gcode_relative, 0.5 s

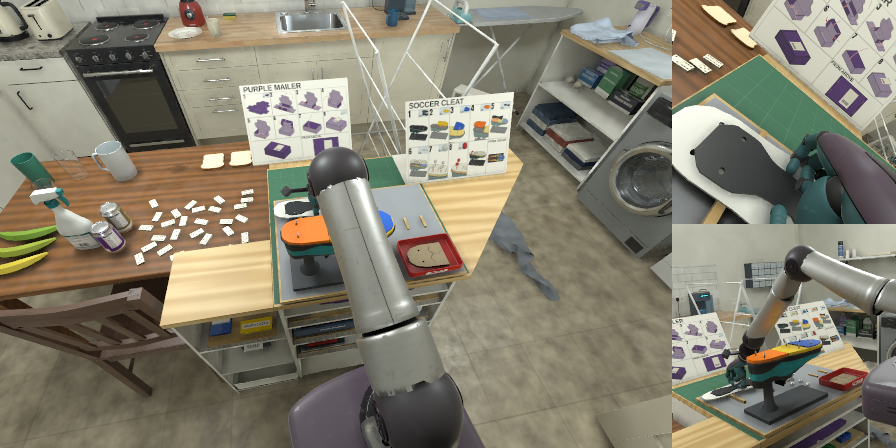R 754 -33 24, 1 0 -100, 99 -13 1, 22, tips 17 21 107, 17 72 108, 6 44 74, -10 40 66, -21 39 60. Base. Camera 17 129 801, 62 -20 -76, -31 -95 0

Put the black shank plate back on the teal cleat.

G91 G1 X0.0 Y0.0 Z0.0 A0.0 B0.0 C0.0 S6.8
M100 (thumb) 0.7 14.3 -5.2
M100 (index) 2.4 -12.9 -6.2
M100 (middle) 0.0 0.0 -4.5
M100 (ring) 0.0 -0.1 -3.9
M100 (little) 0.8 0.9 -4.1
